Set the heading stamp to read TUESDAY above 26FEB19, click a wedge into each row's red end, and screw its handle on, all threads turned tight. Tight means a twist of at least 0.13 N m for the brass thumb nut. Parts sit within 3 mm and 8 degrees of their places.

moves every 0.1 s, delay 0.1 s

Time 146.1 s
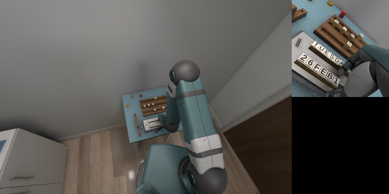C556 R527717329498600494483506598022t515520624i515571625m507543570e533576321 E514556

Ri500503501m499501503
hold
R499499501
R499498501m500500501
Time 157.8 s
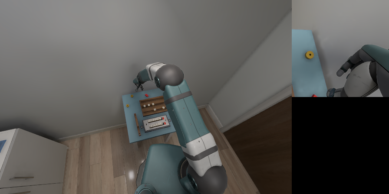C556 R487694399527596504433516572018t515524624i515570626m506544574e520579318 E514556

hold
R501500500
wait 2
R500499500
hold
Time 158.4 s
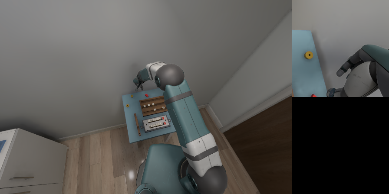C556 R487693399527596504433516572018t515524624i515570626m506544574e520578317 E514556

R500499500
R502499500
R510499500499500499500
R519500501497500497500
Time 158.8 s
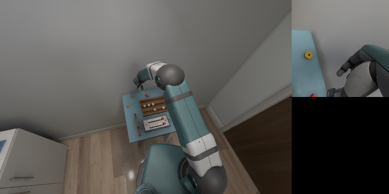C556 R488693399527596504433516572018t515524624i515570626m506544574e520578317 E514556

R526500502496500496500
R528500502496500496500
R521500501
R512500500499500499500
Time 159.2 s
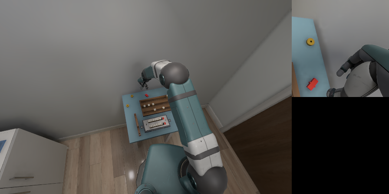C556 R498693399532595499434523571018t515524624i515570626m506544574e524577319 E514556

R506500500499500499500
hold
hold
hold
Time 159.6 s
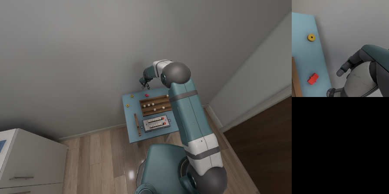C556 R500693399533594498434525571018t515524624i515570626m506544574e525577319 E514556

R500507500503499501500t500491500i499509500
R500517500507498501500
R501532499513497502500i500508500
R501543499517496503500
